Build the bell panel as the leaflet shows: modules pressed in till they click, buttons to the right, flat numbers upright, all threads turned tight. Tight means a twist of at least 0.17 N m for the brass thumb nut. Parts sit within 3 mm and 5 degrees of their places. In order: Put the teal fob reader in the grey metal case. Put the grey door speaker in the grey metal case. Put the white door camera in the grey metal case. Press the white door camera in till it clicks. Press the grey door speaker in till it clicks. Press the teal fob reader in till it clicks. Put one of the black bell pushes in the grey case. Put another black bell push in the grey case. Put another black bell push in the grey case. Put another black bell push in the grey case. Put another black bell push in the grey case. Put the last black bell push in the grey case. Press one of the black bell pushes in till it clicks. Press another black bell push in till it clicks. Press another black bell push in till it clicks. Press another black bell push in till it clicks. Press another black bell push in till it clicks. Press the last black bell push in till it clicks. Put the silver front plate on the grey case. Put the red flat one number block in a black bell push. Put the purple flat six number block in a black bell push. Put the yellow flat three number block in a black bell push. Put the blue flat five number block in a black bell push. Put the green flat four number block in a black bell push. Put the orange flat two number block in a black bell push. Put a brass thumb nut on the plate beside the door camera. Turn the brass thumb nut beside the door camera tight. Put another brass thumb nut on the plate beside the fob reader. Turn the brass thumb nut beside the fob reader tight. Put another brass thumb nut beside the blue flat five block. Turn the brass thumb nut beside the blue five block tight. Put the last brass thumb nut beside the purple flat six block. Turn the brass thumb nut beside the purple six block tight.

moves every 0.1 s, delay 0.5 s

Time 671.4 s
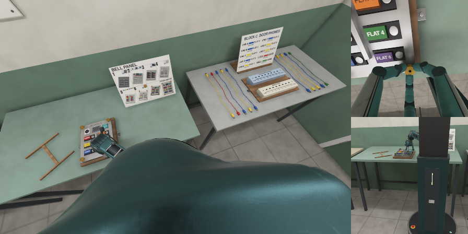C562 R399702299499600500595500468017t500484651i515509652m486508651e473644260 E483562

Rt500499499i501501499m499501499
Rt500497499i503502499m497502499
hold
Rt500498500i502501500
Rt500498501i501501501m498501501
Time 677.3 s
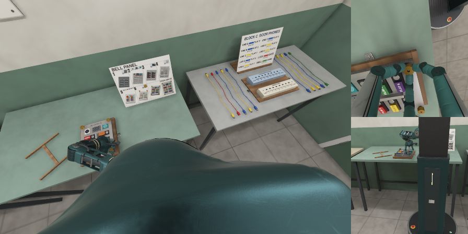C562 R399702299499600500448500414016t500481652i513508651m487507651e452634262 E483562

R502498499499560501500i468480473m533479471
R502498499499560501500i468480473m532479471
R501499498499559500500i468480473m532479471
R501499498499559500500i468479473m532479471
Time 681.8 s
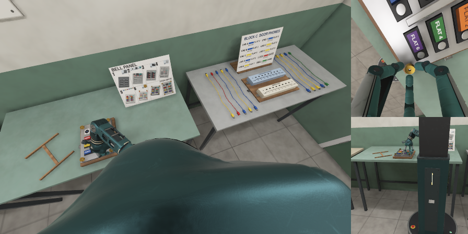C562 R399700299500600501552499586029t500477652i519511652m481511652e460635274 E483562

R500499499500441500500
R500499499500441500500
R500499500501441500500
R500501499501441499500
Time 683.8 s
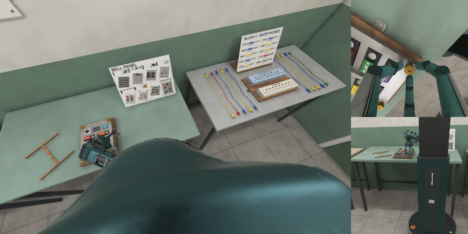C562 R399701299501600500542500409031t500476652i521512653m479512653e467642258 E483562

Rt500504501i495497500m505497500
R500501500t500505500m505497500
Rt500506500i495497500m505497500
Rt500506500i499499500m505497500
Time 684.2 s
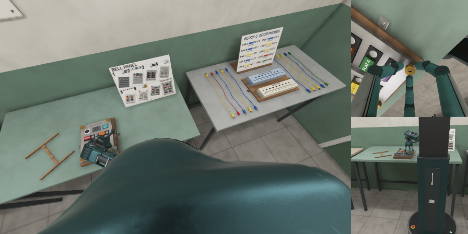C562 R399702299500600501545500411031t500476652i521512653m479512653e468643258 E483562

Rt500505498i494496497m506496497
Rt500516491i478487486m521488486
Rt500523486i470483478m529483478
Ri472484480m528484480
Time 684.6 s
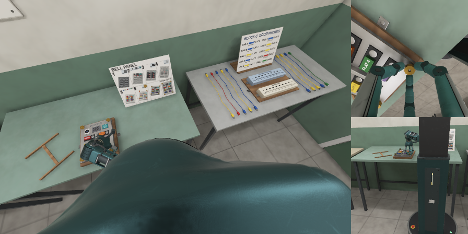C562 R399702299500600500545500411024t500479653i517510653m483510653e468643258 E483562

Rm527485481
R500499500500503500500
R500499500499520500500i473484481
R500499500499541500500
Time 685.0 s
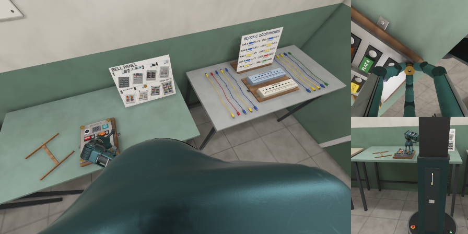C562 R399702299500600500545500411019t500482653i516509652m485508653e468643258 E483562

R500499500500553500500
R500499500501556499500t500525485i470483478m530483477
R500499500500556499500t500528482i467481474m533481473
R500499500500556500500t500531480i465479470m536479469
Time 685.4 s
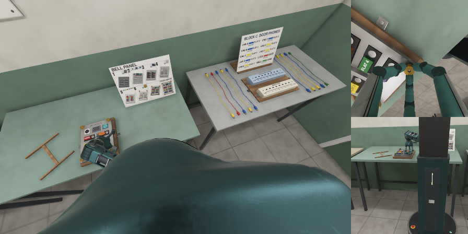C562 R399702299500600500544500410017t500482652i515508652m486508652e468643258 E483562

R500499500500555500500
R500498500500555499500m535480469
R500498500500556499500
R500498500500555500500
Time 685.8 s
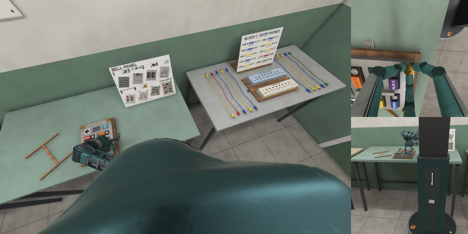C562 R399702299500600500479500402017t500482652i514508652m486508652e458638260 E483562

R501498500500555501500
R501498499499555501500
R501498499499555500500t500529481i467480473m533480472
R500498499499556500500i467480473
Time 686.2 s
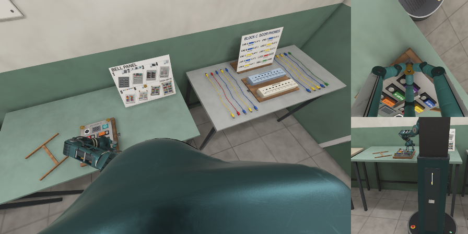C562 R399702299500600500415500447016t500483652i514508651m486508652e444627266 E483562

R500498499499556500500t500531479i465479470m535479469
R500498499500555500500
R500498499500555501500t500527484i470482477m530482476
R500499498500556501500t500525485i471482479m529482478
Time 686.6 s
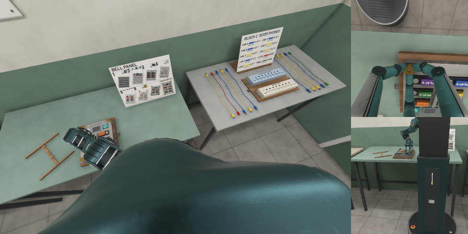C562 R399702299499600501403499524017t500483652i514508651m486508652e436615276 E483562

R500499498500556501500t500528482i468480474m532481473
R499499499500556501500t500530480i465478470m535479469
R498499501500556501500i463477467m535479469
R499499501500554501500t500528482i463478469
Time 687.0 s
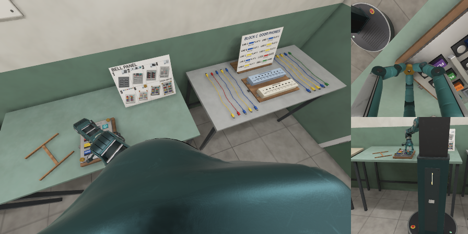C562 R399702299501600501449500586017t500483652i514508651m486508652e441618281 E483562

R500499501500537500500t500527482i463478468
R502499499499517500500t500526483i466479470
hold
hold
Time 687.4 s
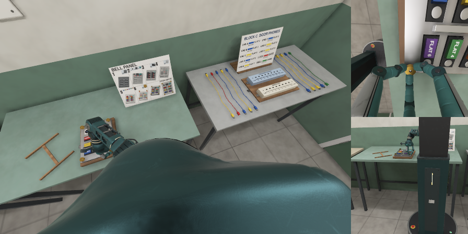C562 R399702299501600500525499597016t500485651i516509652m486508652e455631277 E483562

R503500498501516499500
R503500498500529499500m539477467
R503500498500524500500
R503500497500511500500
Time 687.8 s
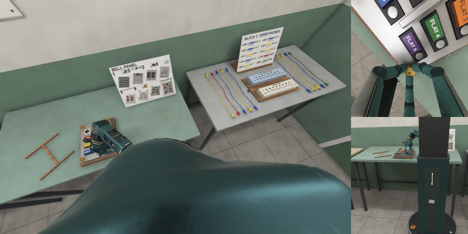C562 R399702299500600500569500572016t500485650i513507652m483510653e463637271 E483562

R501500497i466481471
hold
hold
Rt500516492i481490488m521488487
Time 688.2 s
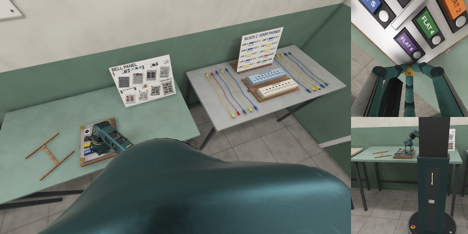C562 R399702299500600500582500558017t500485650i513507652m483510653e466639269 E483562

R500499498t500499500i499500500m501500500
R499497498i501500500m499500500
R499496498t500499500i501500500m499501500
R500497498t500498500i500500499m499500499
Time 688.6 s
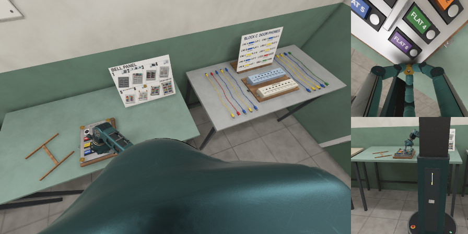C562 R399702299500600500587500550017t500482651i513507651m485509652e467640268 E483562

Rt500497500i500500499m499500499
Rt500493500i507504499m494504499
Ri508505499
R500500500t500496501
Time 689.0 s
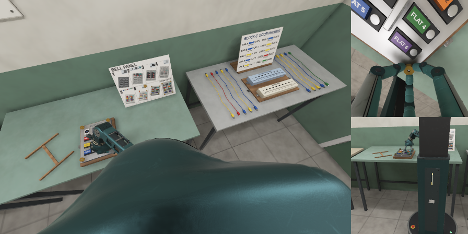C562 R399701299499600500587501550021t500481652i515509653m483510653e467640268 E483562

Ri503502501
Ri500500501
R500500501
hold
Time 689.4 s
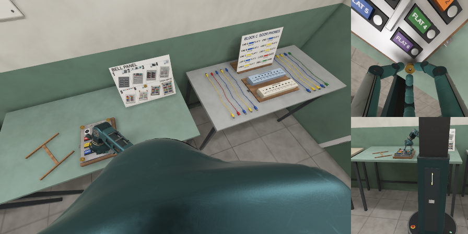C562 R399700299500600500587500549027t500477652i518510652m481511652e467640268 E483562

hold
hold
R500503501t500505500i495497500m504498500
R500505501
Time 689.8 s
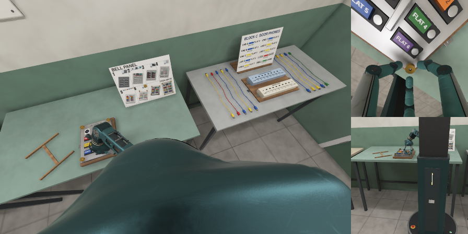C562 R399700299500600500587500550038t500473652i524514653m476514652e467640268 E483562

R500504501t500505500i495497500
Rt500505500i495497500m504498500
Rt500505500i495497500
R500500499500504500500t500505500i495497500m504498500
R500500499500522500500t500501500i495497500m504498500
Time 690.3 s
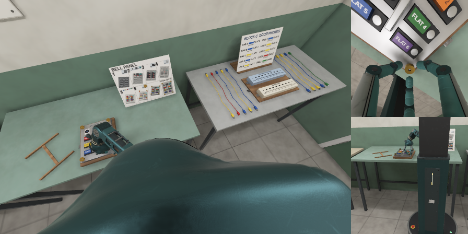C562 R399701299500600500587500550036t500474653i523513653m477513652e467640268 E483562

R501500500500537500500t500506497i492495496m507496497
R500500500500530500500t500518490i477487484m522487486
Rt500529482i466480471m533481474
Rt500531480i464479467m536479470
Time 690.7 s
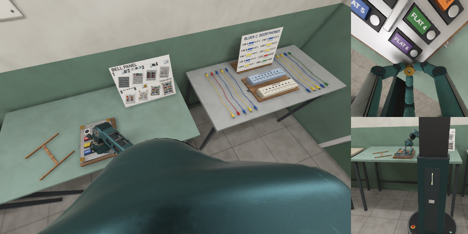C562 R399702300500600500587500550023t500481653i516509653m481511652e467640269 E483562

Rt500529481i465480468
Ri465480469
hold
R501498498500504500500
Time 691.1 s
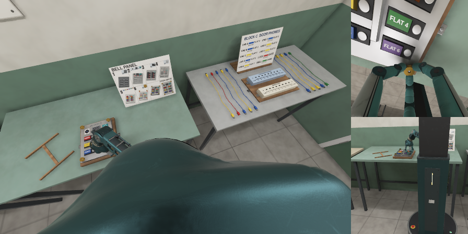C562 R399702300500600500599500515018t500483652i514508653m483510652e470642265 E483562

R501498498500520500500
R501499498500534500500
R501498498500527501500
R500498497500512501500
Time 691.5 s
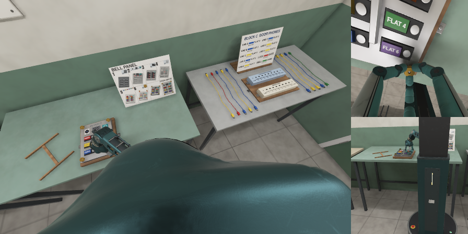C562 R399702300500600500599500514016t500485651i513507652m483510652e471642264 E483562

R500498497500504500500
hold
hold
Rt500522487i472485479m530483479
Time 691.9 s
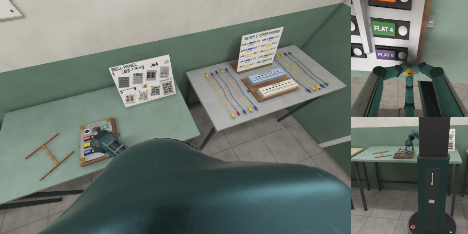C562 R399702300500600500599500484016t500485651i512507651m482510652e472643261 E483562

Rt500508497i490494495m511493495
Rt500499500i501500500m500500501
R500498497t500499500m499500500
Rt500499499i500500499m499501499
Rt500499499i500500499m498501499
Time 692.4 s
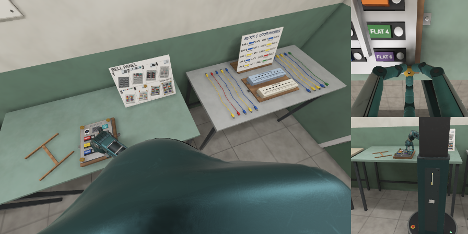C562 R399702300500600500598500481017t500485651i512507651m482510652e472644261 E483562

Rt500495500i504502499m495503500
Rt500491500i508504499
Rt500493501i508505500
Ri505503500
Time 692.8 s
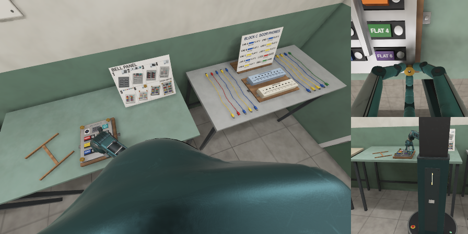C562 R399701300500600500598500479022t500482652i516509653m481511653e472644261 E483562

Ri501501500
R500498500
R500495500
hold
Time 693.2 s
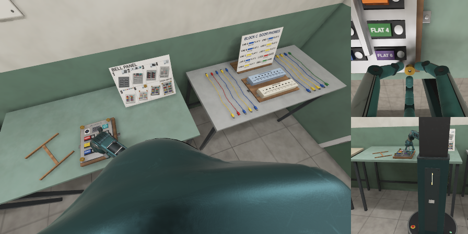C562 R399701299500600500598500479034t500475652i521512652m477513652e472644261 E483562

Rt500499500
hold
hold
R498491501500498500500t500494500i505503500m495503500
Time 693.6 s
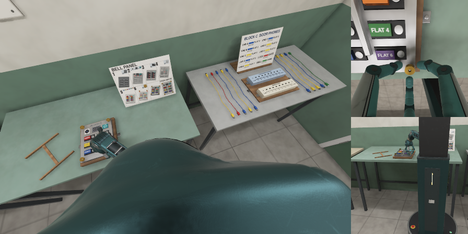C562 R399701299500600500598500479038t500473652i524514652m476514652e472644261 E483562

R495482503500494500500t500488500i510506500m490506500
R487472509500487500500t500486500i513507500m487507500
R477466515500479500500t500490500
R468463521500472500500
R462463524500469500500
